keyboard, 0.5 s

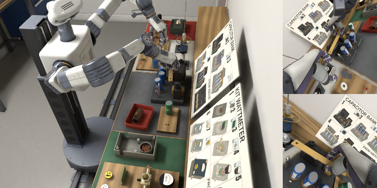R 99 823 1028, 18 98 7, 98 -18 -8, 15, tips 15 29 124, 23 59 125, 6 59 125, -10 43 56, -22 41 51. L 40 786 1232, 0 100 0, -73 0 68, 50, tips 15 -14 124, 23 -79 125, 6 -79 125, -10 -41 66, -21 -39 60. Base. Camera 986, -5 69 72, 100 7 0

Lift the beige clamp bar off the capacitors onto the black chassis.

R> d31 f16 w3 k1 q1 j7 x15 index 1 1 1 L> x1
